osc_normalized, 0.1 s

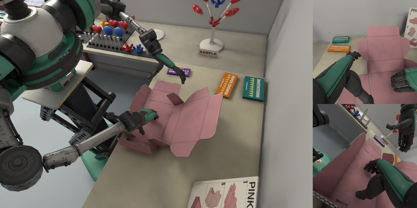R 381 -1 24, 4 1 -100, -2 100 1, 73, tips 15 3 124, 21 91 126, 3 91 125, -13 91 122, -28 92 108. L 418 185 134, 2 -59 -81, -97 -19 11, 96, tips 14 36 107, 21 -129 107, 4 -130 108, -12 -130 105, -31 -124 84. Base. Camera 670 -374 773, -30 53 -79, 92 37 -11

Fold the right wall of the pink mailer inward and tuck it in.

[-0.001, 0.003, -0.033, 0.000, 0.000, 0.000, -0.53, 0.000, 0.000, 0.000, 0.000, 0.000, 0.000, 0.000, 0.000, 0.000, 0.000, 0.000, 0.000, 0.000, 0.000, 0.000, 0.027, -0.080, -0.029, 0.001, -0.009, 0.000, -1.00, 0.000, 0.000, 0.000, 0.000, 0.000, 0.000, 0.000, 0.000, 0.000, 0.000, 0.000, 0.000, 0.000, 0.000, 0.000, 0.000, 0.000, 0.000]
